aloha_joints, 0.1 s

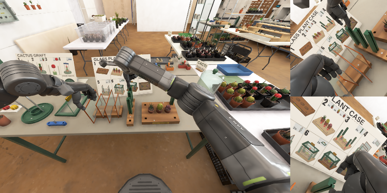R joints 86 -4 -66 67 39 -91 60, 595 90 187, 2 0 -100, 100 1 2, 23, tips 15 20 124, 15 74 125, 6 43 74, -10 40 66, -21 39 60. L joints 92 75 -72 127 79 -73 35, 419 262 202, 0 0 -100, -94 33 0, 48, tips 15 -15 124, 21 -78 126, 4 -78 126, -12 -78 122, -28 -81 109. Torso joints 264. Base. Head -1 40. Camera 110 1 538, 72 -1 -69, -1 -100 0
[1.603, 1.300, -1.252, 2.220, 1.375, -1.270, 0.610, 0.50, 0.015, -0.015, 0.124, 0.021, -0.078, 0.126, 0.004, -0.078, 0.126, -0.012, -0.078, 0.122, -0.028, -0.081, 0.109, 1.506, -0.064, -1.156, 1.170, 0.677, -1.588, 1.046, 0.24, 0.015, 0.020, 0.124, 0.015, 0.074, 0.125, 0.006, 0.043, 0.074, -0.010, 0.040, 0.066, -0.021, 0.039, 0.060, 0.264, 0.000, 0.000, 0.000, -0.012, 0.700]

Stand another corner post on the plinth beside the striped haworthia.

[1.603, 1.301, -1.251, 2.219, 1.375, -1.270, 0.609, 0.50, 0.015, -0.015, 0.124, 0.021, -0.077, 0.126, 0.004, -0.078, 0.126, -0.012, -0.078, 0.122, -0.028, -0.081, 0.109, 1.512, -0.042, -1.230, 1.182, 0.718, -1.540, 1.091, 0.19, 0.015, 0.025, 0.124, 0.015, 0.070, 0.125, 0.006, 0.044, 0.075, -0.010, 0.040, 0.065, -0.021, 0.039, 0.060, 0.264, 0.000, 0.000, 0.000, -0.013, 0.700]
